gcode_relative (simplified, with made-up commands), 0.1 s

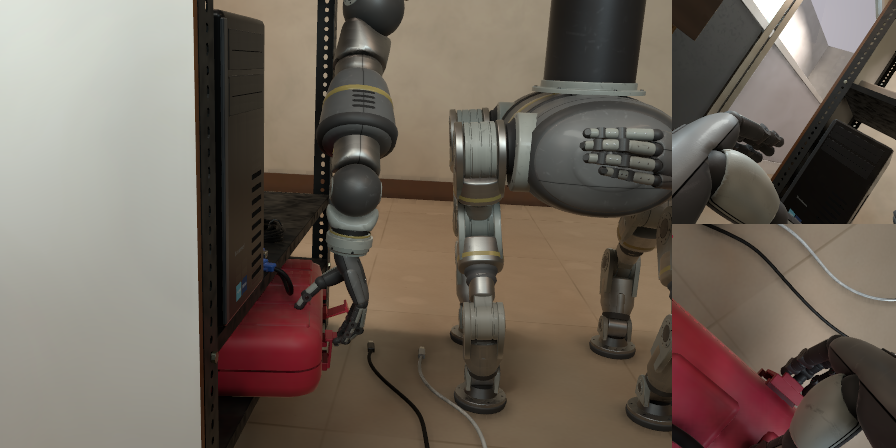R 427 -427 253, 12 -66 -74, -14 73 -67, 63, tips 13 5 105, 18 82 106, 3 80 106, -11 75 102, -23 78 90. L 518 -88 533, -31 -95 -7, -90 32 -29, 81, tips 13 10 103, 18 -89 104, 3 -89 105, -11 -90 102, -24 -88 86. Camera 1351 -284 623, -96 -13 -23, -14 99 3

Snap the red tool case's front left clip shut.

T1 G91 G1 X0.0 Y0.0 Z0.0 A0.0 B0.0 C0.0 S47.7
T1 M100 (thumb) 0.1 2.7 -0.7
T1 M100 (index) 0.1 -2.1 -0.1
T1 M100 (middle) 0.0 -1.7 0.2
